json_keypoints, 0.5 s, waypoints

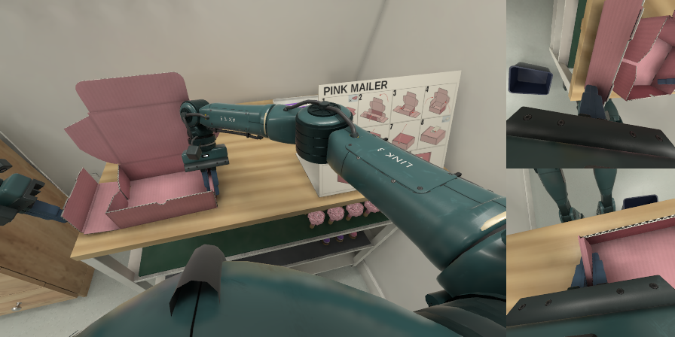R 456 26 895, -47 -3 -88, -6 100 -1, 8. L 424 366 929, 4 -45 -89, 6 -89 45, 0. Base. Head -11 47. Camera 107 -16 1342, 67 -14 -73, -20 -98 0
{"right": {"points": [512.2, 29.7, 1001.5, 456.9, 11.8, 895.5, 455.4, 40.1, 895.4]}, "left": {"points": [419.7, 420.3, 1035.7, 425.0, 357.4, 933.2, 423.8, 375.2, 924.2]}, "base": [0.0, 0.0, 0.000], "head": [-0.200, 0.820]}

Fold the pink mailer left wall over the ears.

{"right": {"points": [511.8, 31.9, 1000.5, 456.1, 17.8, 894.7, 454.9, 37.8, 894.6]}, "left": {"points": [421.0, 403.2, 1056.0, 426.4, 339.9, 953.7, 425.3, 357.7, 944.6]}}
